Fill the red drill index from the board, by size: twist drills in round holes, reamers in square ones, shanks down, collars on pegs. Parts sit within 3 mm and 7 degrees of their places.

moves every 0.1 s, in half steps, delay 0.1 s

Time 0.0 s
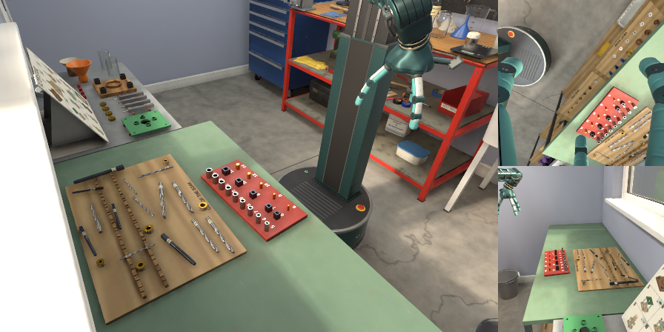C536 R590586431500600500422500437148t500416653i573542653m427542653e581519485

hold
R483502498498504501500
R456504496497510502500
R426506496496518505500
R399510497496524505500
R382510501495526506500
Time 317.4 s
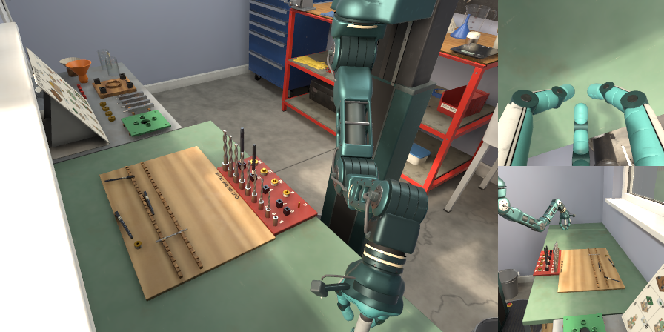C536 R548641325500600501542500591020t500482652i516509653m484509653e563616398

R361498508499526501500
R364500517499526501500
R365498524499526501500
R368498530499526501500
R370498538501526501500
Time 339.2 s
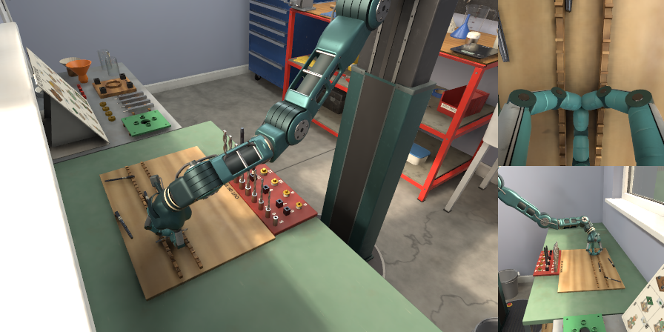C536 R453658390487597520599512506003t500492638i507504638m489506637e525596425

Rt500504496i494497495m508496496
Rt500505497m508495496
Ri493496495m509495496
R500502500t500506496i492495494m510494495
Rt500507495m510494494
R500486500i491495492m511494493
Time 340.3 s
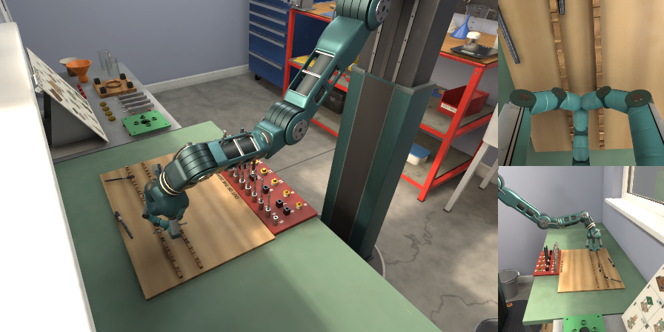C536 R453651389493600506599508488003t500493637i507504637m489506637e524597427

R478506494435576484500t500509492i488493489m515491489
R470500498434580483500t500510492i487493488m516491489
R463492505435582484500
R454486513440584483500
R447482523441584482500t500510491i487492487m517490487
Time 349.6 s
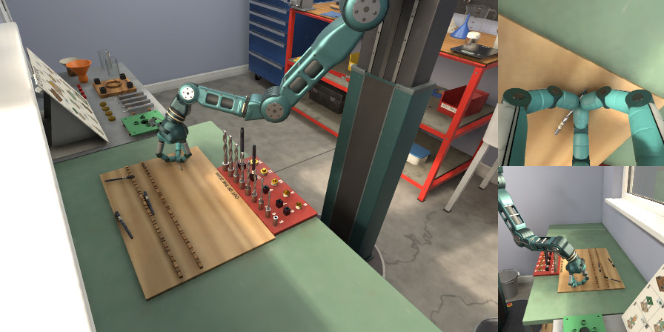C536 R440661475500600500588500548003t500488636i507504637m493504637e521608475

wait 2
R500474500
R499446493503498500500
R502440459520488500500
R509448420540476501500
R518456389555468505500
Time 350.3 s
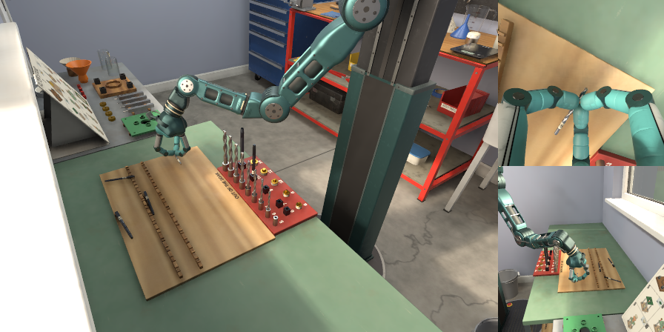C536 R440653472499600506586498551003t500488637i507504637m492504637e521607472

R527458375562464513500
R535452375560466517500
R541442383555470522500
R549436392549474525500
R556430399543476528500
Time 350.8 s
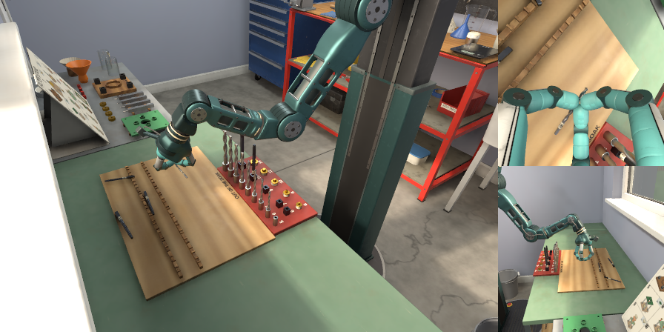C536 R447639442479583552570476567003t500488637i507504637m492504637e529610450

R563428407538480531500
R568426412533482532500
R577426421529484530500
R582424427525486532500
R589426437520488533500
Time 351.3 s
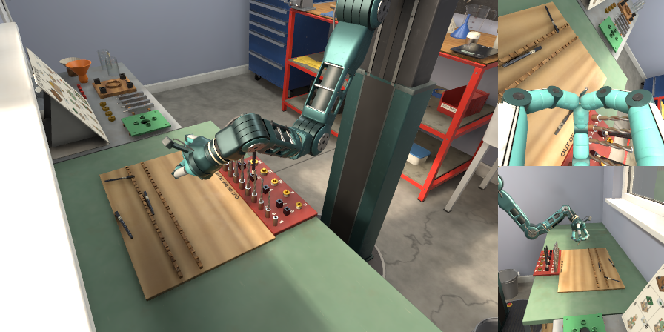C536 R464619418448552568564471571003t500488637i507504637m492504637e544613437

R596430447518490533500
R603432454515490533500
R608436463511492534500
R614442474508492534500
R618448481505492534500
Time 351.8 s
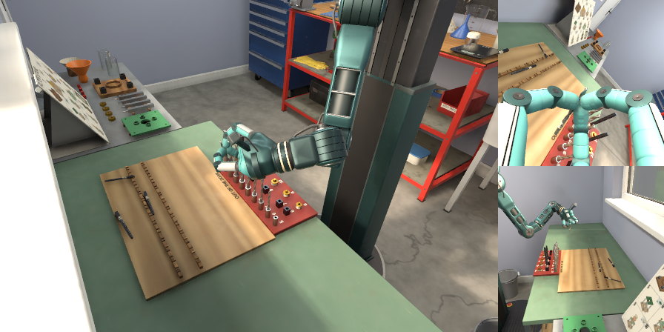C536 R490600404429523567564481574003t500488637i507504637m492504637e559615434

R613462491501494533500
R602478499498496530500
R573502504500496523500
R542522507500498514500
R517522506498500507500
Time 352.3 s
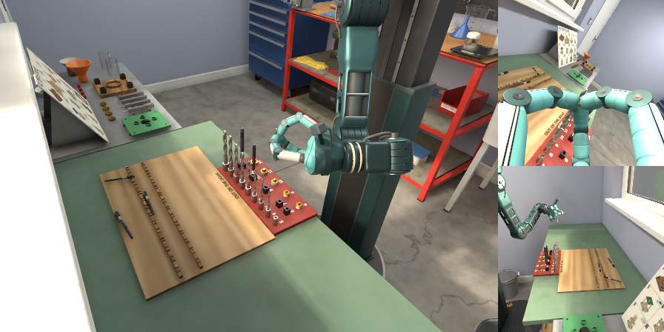C536 R517591402421502562562498579003t500488637i507504637m492504637e571618440

R504510502
hold
hold
hold
R499506501e500506500
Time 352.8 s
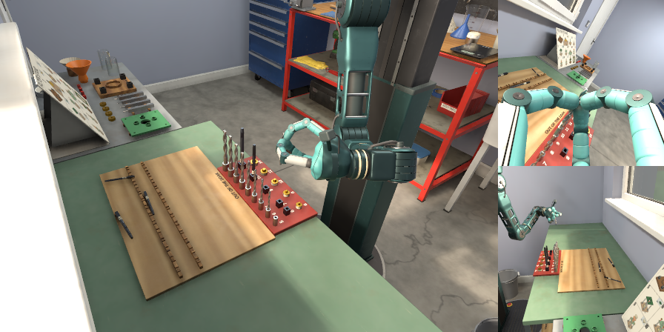C536 R520594403421500562562501579003t500488637i507504637m492504637e572619442

R499518501e500518500
R500532500e500532500
R500542500e500540500
R500552500e500544503
R500554500e500544503
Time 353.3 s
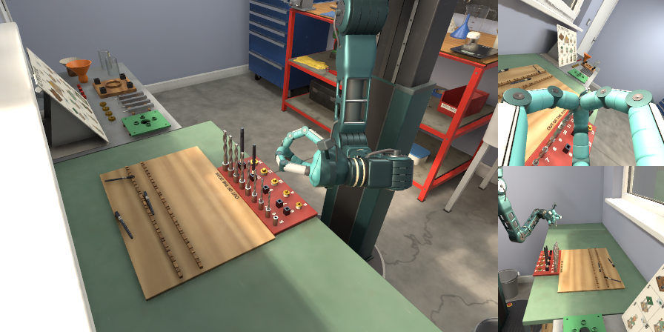C536 R520600403421500562562500579003t500488637i507504637m492504637e572625442

R500546500e500542500
R500540500e500542500
R500540500e500542500
R500540500e500542497
R500542500e500542500
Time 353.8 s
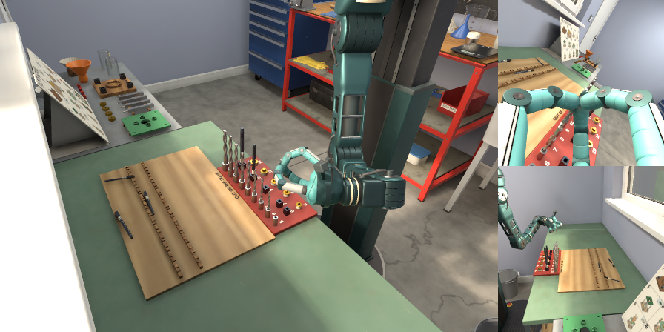C536 R520613403421500562562500579003t500488637i507504637m492504637e571636443

R500540500e499542499
R500542500e500542500
R500542500e500542500
R500542500e500542500
R500540500e499542499
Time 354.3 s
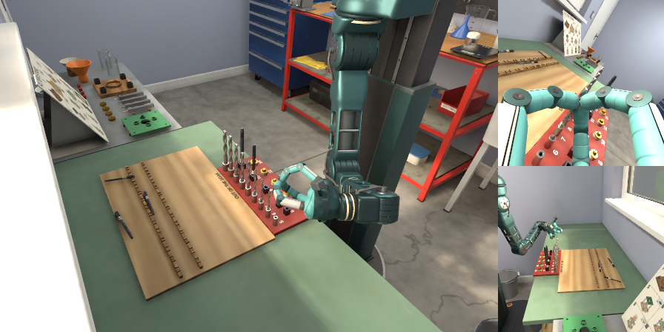C536 R520624403421500562562500579003t500488637i507504637m492504637e571647443

R500540500e500542497
R500534500e500542497
R500524500e500534494
hold
hold
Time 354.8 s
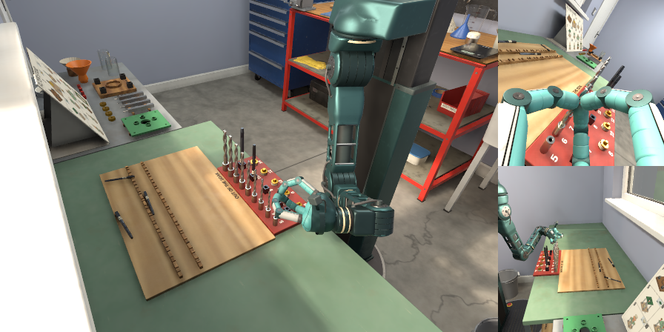C536 R520633403421500562562500579003t500488637i507504637m492504637e572658442

hold
hold
hold
R499508499
R500512497501500499500
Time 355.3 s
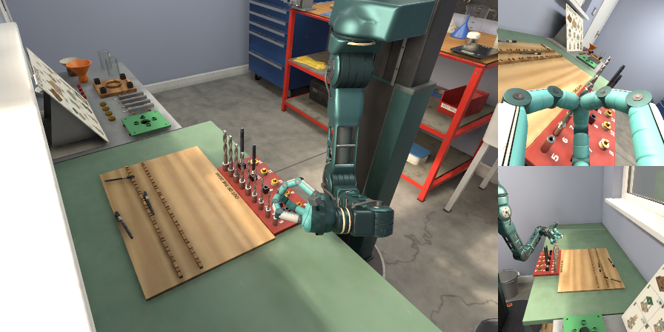C536 R520634403421500562562501579003t500488637i507504637m492504637e572658442

R500512497
R500510500
R500512500
R500512500
hold
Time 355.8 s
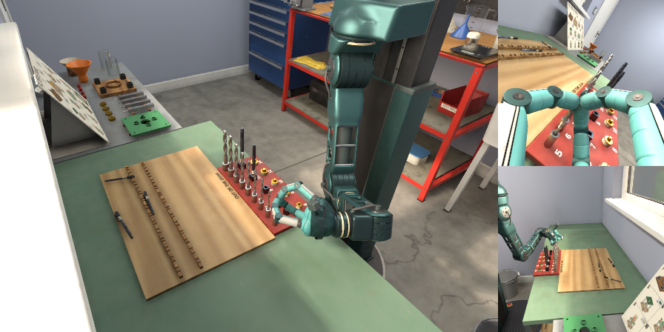C536 R520637402421500562562500579003t500488637i507504637m492504637e571659443

hold
hold
R500512500
R500522500
R500526500
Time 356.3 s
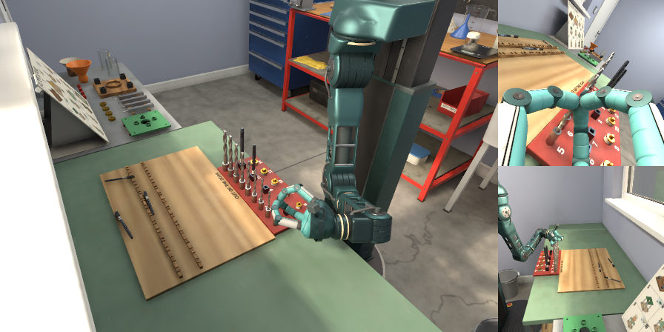C536 R520639402421500562562500579003t500488637i507504637m492504637e571659443

R500522500
R500518500
R500512500
hold
hold
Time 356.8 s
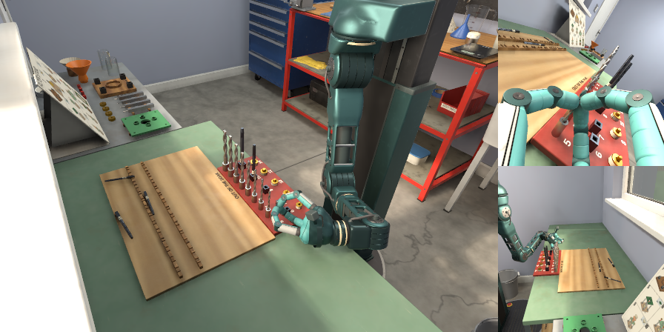C536 R520644402421500562562500579003t500488637i507504637m493504637e571659444

hold
Rt500503498i498499497m502499497
Rt500499499i502501498m498501498
Rt500497500i505503499m495503499
Rt500496500i506503500m494503500
Rt500497501i505503501
Ri502501501
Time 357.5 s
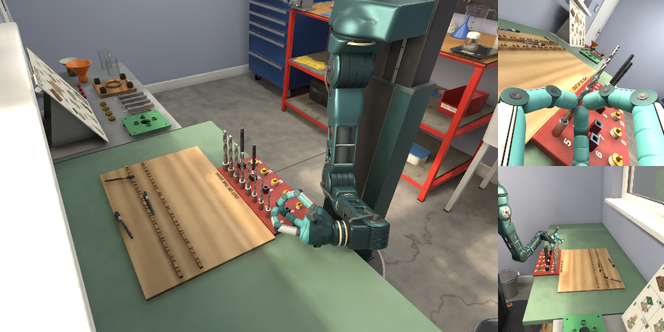C536 R520644402421500562562500579011t500486636i511506636m489506636e571659444

hold
hold
R509496495
R520494486
R530490477
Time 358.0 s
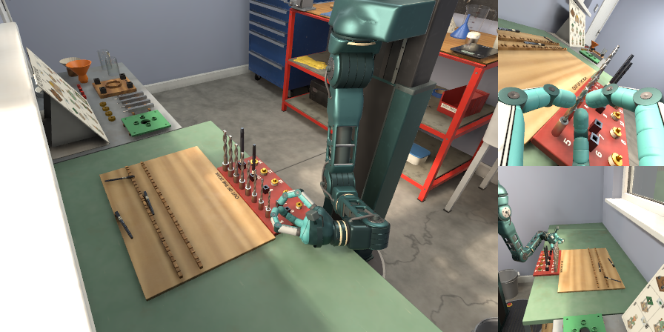C536 R520643402421500562562500579015t500484637i513508637m486508637e572659444

R535490472
R523492481
hold
hold
hold
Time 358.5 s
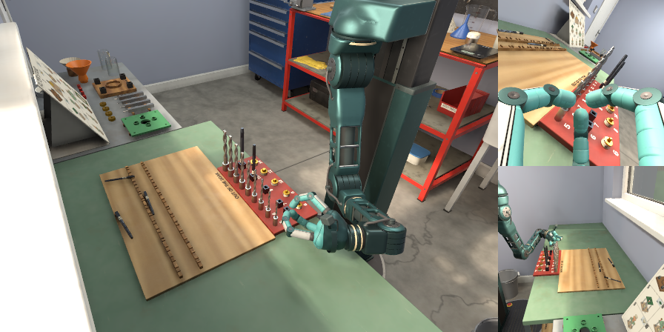C536 R526641397421500562562500579015t500484637i513508637m486508637e574657439

hold
hold
R500490500e500492500
R500476500e500476500
R500460500e501462499
R500448500e500456497
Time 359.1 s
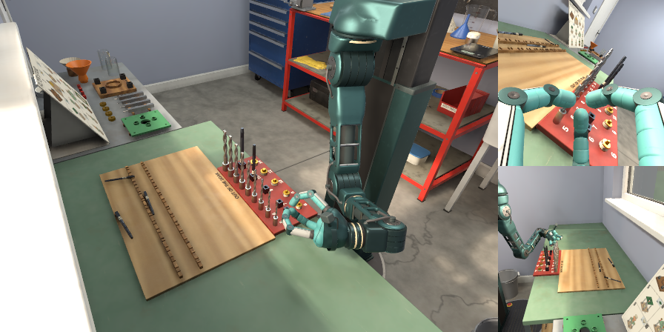C536 R526639397421500562562500579015t500484637i513508637m486508637e574655439

R500448500e500456497
R500454500e500458500
R500458500e500458500
R500460500e500458500
R500468500e500458503
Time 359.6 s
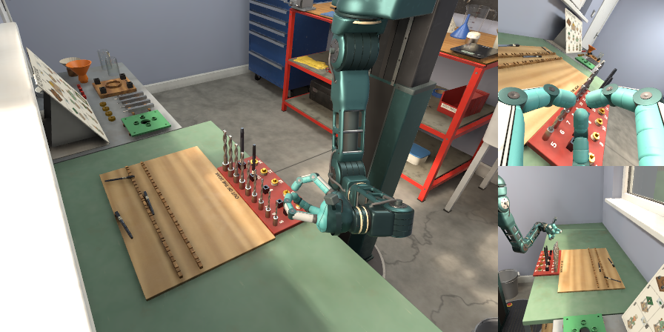C536 R526626397421500562562500579015t500484637i513508637m486508637e574644438

R500482500e500470503
hold
hold
hold
hold
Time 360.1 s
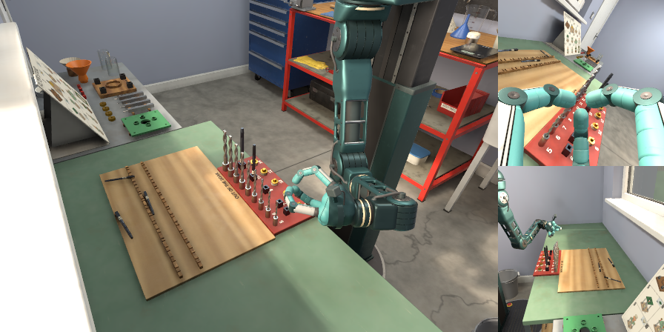C536 R526622397421500562562500579015t500484637i513508637m486508637e574638439

R479510490500502492500
R454522475500502483500
R427534464499502473500
R410544458496504467500
R395550460494504462500
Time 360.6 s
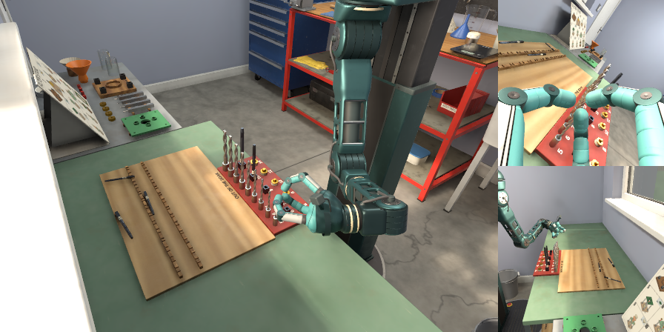C536 R518626393423509563563492578015t500484637i513508637m486508637e571636434

R389552465488504459500
R383552471483504456500
R380550476478504457500
R377548485473506457500
R374544493467508457500
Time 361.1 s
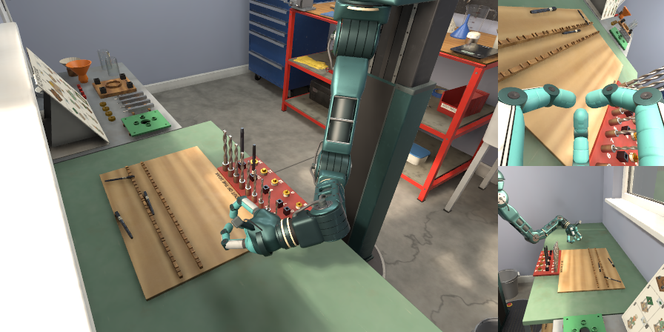C536 R489641384436542564561478576015t500484637i513508637m486508637e555628422

R371536501460510458500
R371526510454512461500
R368514521448514464500
R369502531443516466500
R372488542440520472500
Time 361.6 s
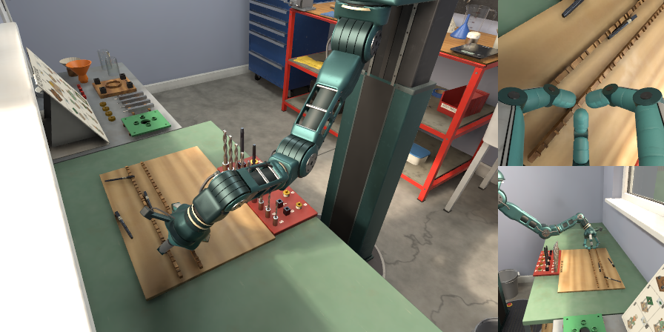C536 R456651384465581547562483576015t500484637i513508637m486508637e528615420

R376476550440522477500
R390470556445522483500
R408472555451520489500
R433484545461516493500
R454496533475512497500
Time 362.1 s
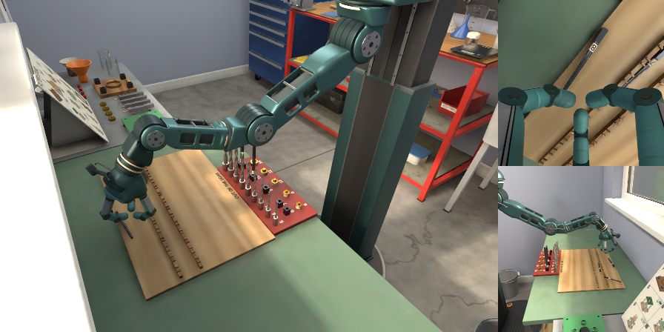C536 R426646396489599504575506566015t500484637i513508637m486508637e504601435

R478502518487506498500
hold
R500502500
hold
hold
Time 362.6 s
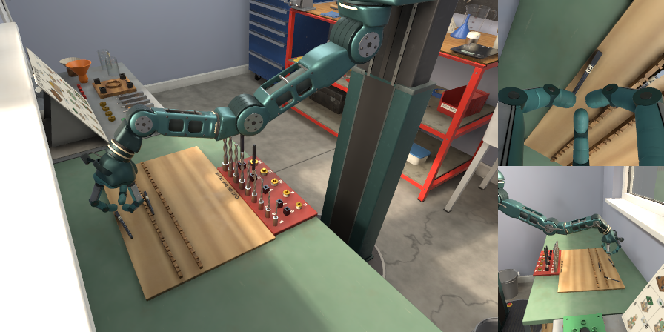C536 R420646400490599492578512561015t500484637i513508637m486508637e500599440

R499522499t500498500i502501500m498501500
R500546497t500497500i503502500m497502500
R501554499
R500546500
R500538500
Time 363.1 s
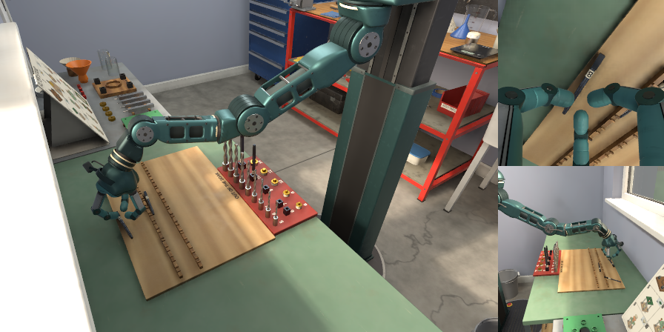C536 R420653400491599493578512561020t500482637i515509637m484509637e500599440

R500530500
R500522500
R500514500
R500508500
hold
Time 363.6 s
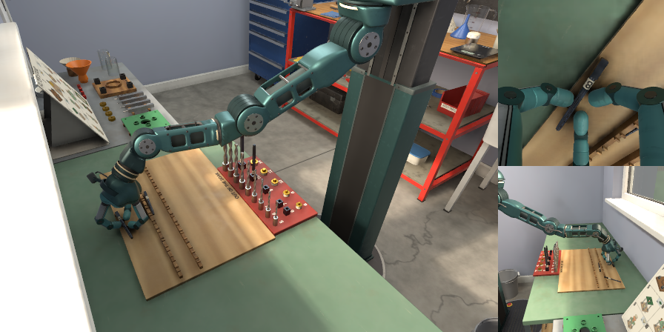C536 R420661400490599493578512561022t500481637i516509637m483510637e500599440

hold
hold
R500502500
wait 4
Rt500506500i496498500m504498500
hold
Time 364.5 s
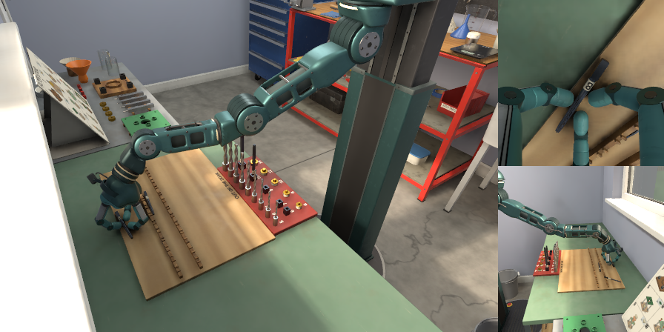C536 R420661400490599493578512561022t500481637i516509636m483510636e500598440

Rt500506500i496497500m504498500
Rt500505500i496497500m504498500
Rt500500499i496497500m504498500
Rt500499499i495497500m505497500
Ri495497499m505497499
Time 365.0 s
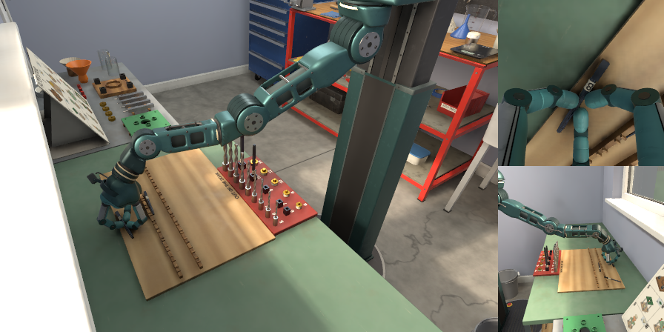C536 R420661400490599493578512561011t500487638i512507637m488507637e500598440

Ri495497499m505497499
Ri495497499m505497499
hold
Rt500504497i495497496m504497496
hold
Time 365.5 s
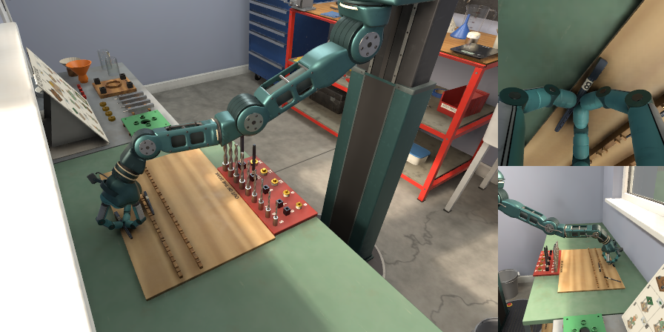C536 R420661400490599493578512561005t500485637i507504638m493504637e500598440

Rt500505497m505497495
Rt500506497i494497495
Ri493496495m506496495
hold
Rt500507496i492495494m508495494
R499498499
R499488499t500508496i491495493m509495493e500486500
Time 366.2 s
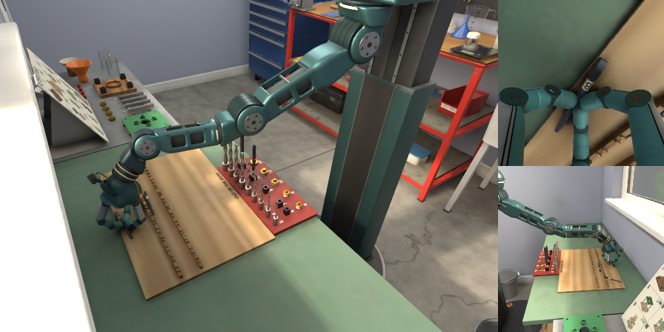C536 R420661400490599493578512561005t500485637i507504637m492504637e500598440

R500472500t500509495i490494492m510494492e501474501
R500456500e503464500
R501450501t500510494i489494490m511494490e503464500
R500452500e501464501
R500458500t500511493i488493489m512493489e501464501
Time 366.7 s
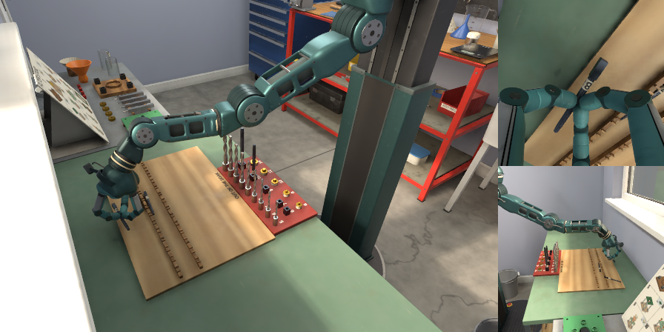C536 R420652400490599492578512561004t500485637i507504637m493504637e500592440

R500464500e500462500
R500464500t500512493i487492488e500462500
R500464500t500512492i486492487m513492488e500462500
R500462500e500462500
R500460500t500513491i485491486m514492486e500462500
